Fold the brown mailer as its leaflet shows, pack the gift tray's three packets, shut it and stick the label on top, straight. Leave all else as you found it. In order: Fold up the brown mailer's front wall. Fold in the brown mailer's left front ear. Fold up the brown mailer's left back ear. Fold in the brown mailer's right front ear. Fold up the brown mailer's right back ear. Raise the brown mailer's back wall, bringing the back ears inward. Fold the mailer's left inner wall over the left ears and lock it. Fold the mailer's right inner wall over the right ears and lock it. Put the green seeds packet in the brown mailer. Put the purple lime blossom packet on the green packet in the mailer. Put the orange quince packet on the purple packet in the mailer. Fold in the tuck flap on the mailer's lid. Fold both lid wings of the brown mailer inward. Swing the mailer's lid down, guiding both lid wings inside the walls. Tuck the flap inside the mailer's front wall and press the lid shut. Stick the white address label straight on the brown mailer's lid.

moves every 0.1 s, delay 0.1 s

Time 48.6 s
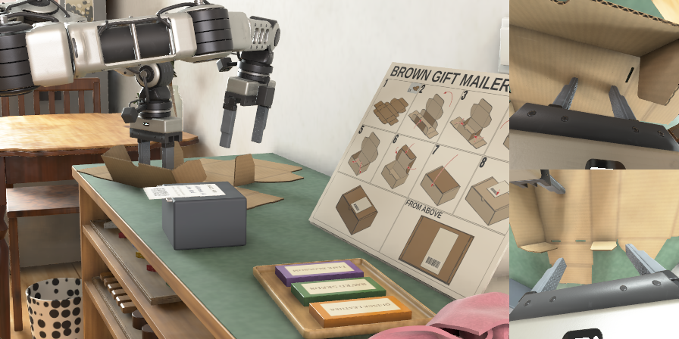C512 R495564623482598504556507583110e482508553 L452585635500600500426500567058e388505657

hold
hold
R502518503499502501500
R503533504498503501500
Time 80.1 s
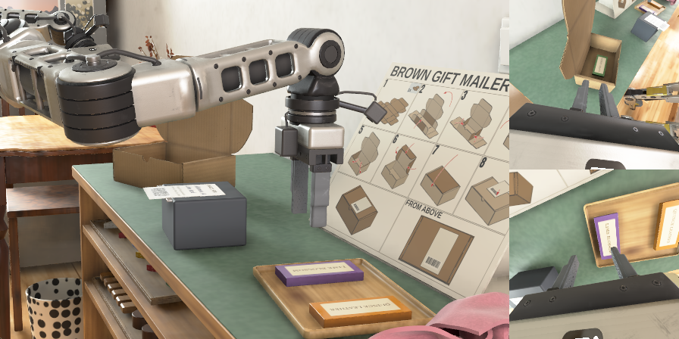C512 R521569494499600500526500403060e460525459 L431543656564562454437507422020e324507673

R508512483
R504505492500500499500
hold
hold
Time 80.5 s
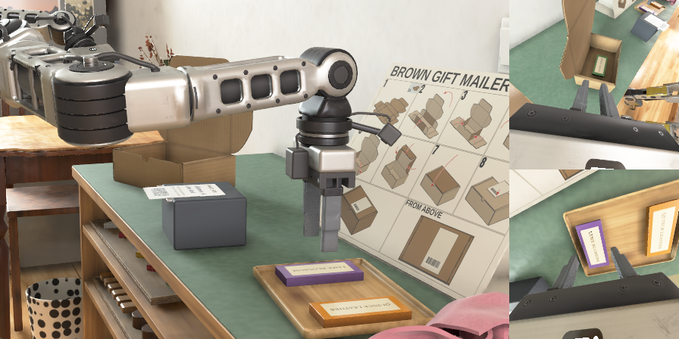C512 R524573487500600500525500403060e458525458 L431543656564562454437507422020e324507673

hold
R500512499
R500522498500499500500e498503499
R500524497e499506500
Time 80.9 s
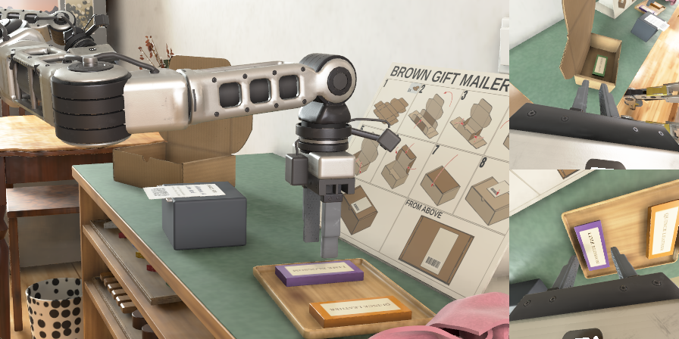C512 R524577487500600500525500403060e458526458 L431543656564562454437507422020e324507673

R501520498e499503500
R501512499
R500504499500500500486
hold
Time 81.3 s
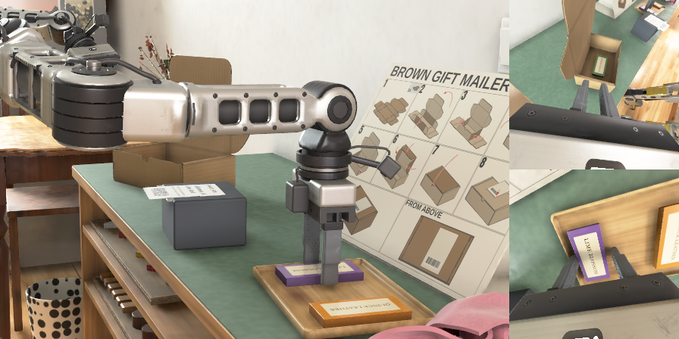C512 R524584486500600500525500403060e458527458 L431543656564562454437507422020e324507673

hold
hold
R500496500
R500473501
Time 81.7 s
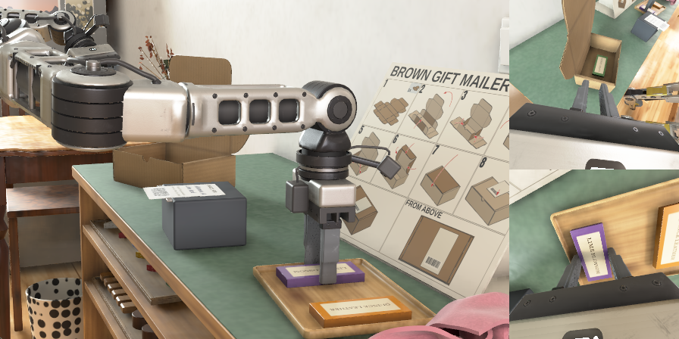C512 R524584486500600500525500403049e458527458 L431543656564562454437507422020e324507673

R499450504
R493444516500499500500
R487451531500496500500
R481466548499486501500e513493509
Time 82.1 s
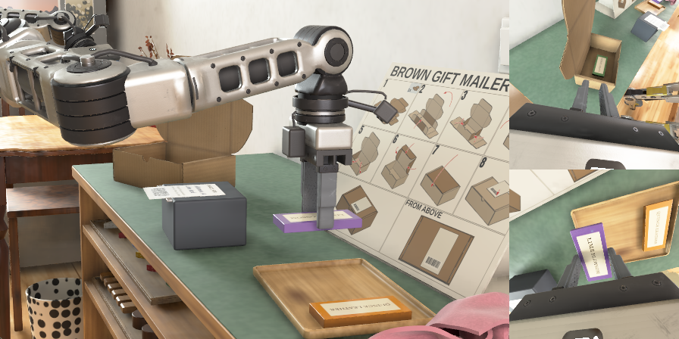C512 R522564491501600500527500404049e459525458 L431543656564562454437507422020e324507673

R476482559499475501500e516492512
R474491564500470501500
R474495566501469501500
R474498567501469501500
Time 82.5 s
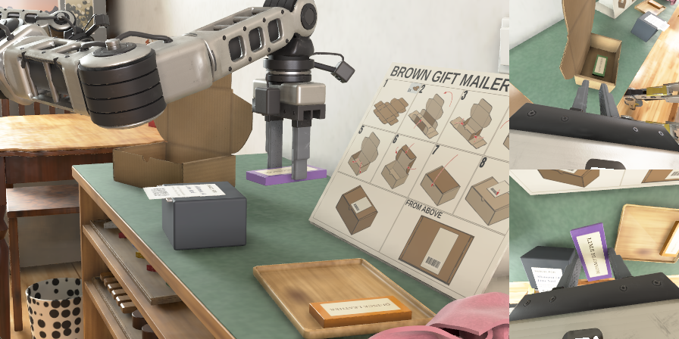C512 R512556516500600499559499419049e465521463 L431543656564562454437507422020e324507673

R475500568501469500500
R475501568501469500500
R474500568501469501500e526473542
R475500567501469501500
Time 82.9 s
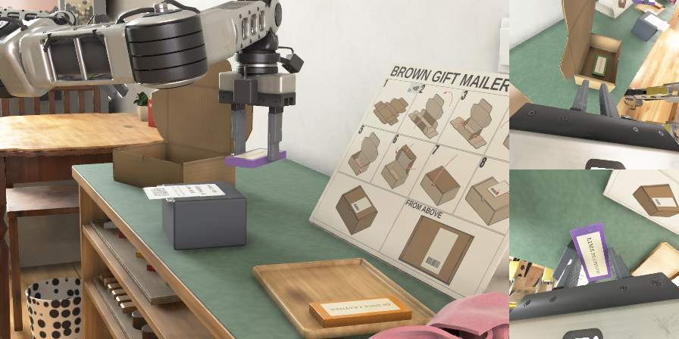C512 R502556546500600499589500455049e477511476 L431543656564562454437507422020e324507673

R476500566501469500500
R476502564501469500500
R475502563501469500500
R475503561501469500500e507487559
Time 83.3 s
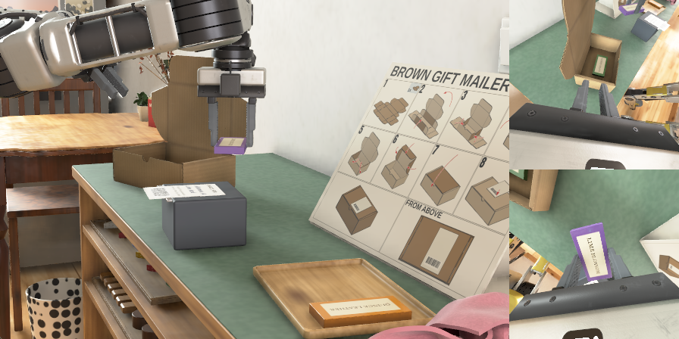C512 R492556573500600499600500499049e486501499 L431543656564562454437507422020e324507673

R475505559501469501500e502490559
R475506555501469500500
R474507552501469500500
R473508548501469500500
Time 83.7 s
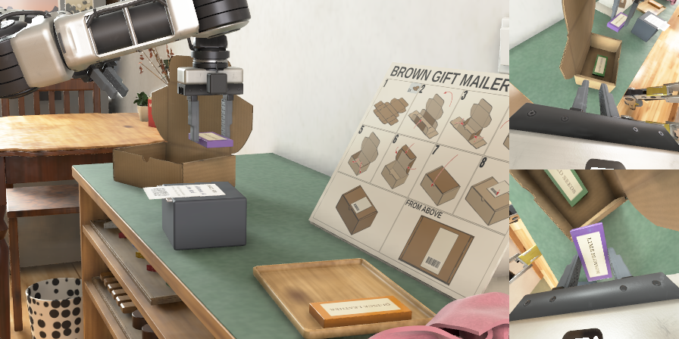C512 R481558598500600500590500545049e488497524 L431543656564562454437507422020e324507673

R473508544500471500500
R472508539500481500500
R472508534501493500500
R473507529
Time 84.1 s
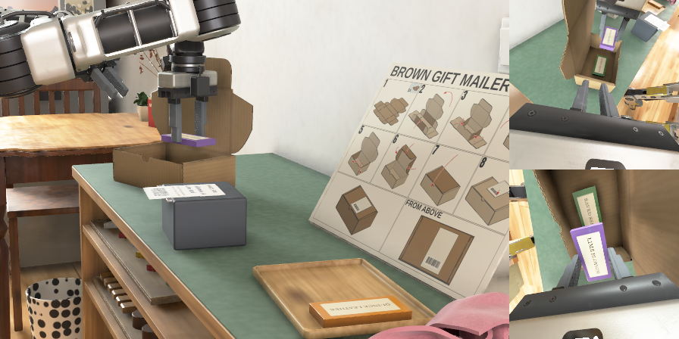C512 R469561616500600499569501572049e484499545 L431543656564562454437507422020e324507673

R476506524
R485504515
R493502507
R498500502
